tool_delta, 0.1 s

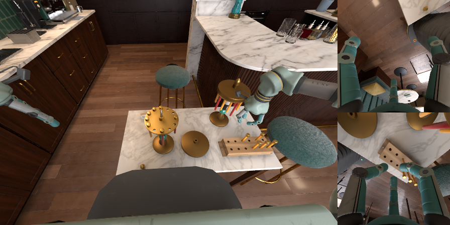R 381 505 378, 0 100 0, 98 0 19, 29, tips 0 -23 147, 20 11 146, -20 11 146. L -417 299 208, 0 100 0, 100 0 6, 142, tips 0 82 147, 71 -41 147, -71 -41 147. Base. Camera 760, 0 76 65, 100 0 0

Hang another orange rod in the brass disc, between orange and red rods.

R481560535500500498500i500500500m500500500 L500500500 B500500500
